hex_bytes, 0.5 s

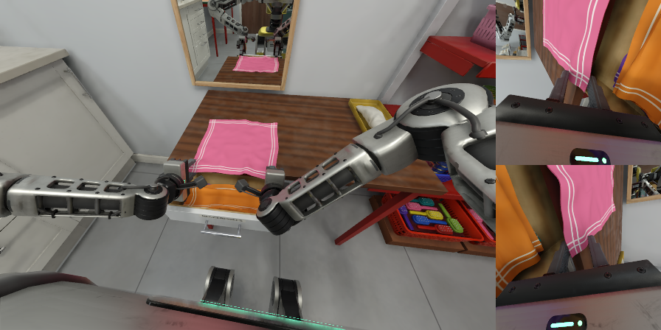R 77 430 319, 10 50 86, 6 -87 49, 34. L -187 430 349, 10 50 86, -6 87 -49, 34. Base. Head 8 50. Camera 1164, 0 77 64, 100 0 0

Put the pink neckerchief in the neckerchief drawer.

7FA7E47A1800800800EB280680E7A8800800800EB5800800800800800
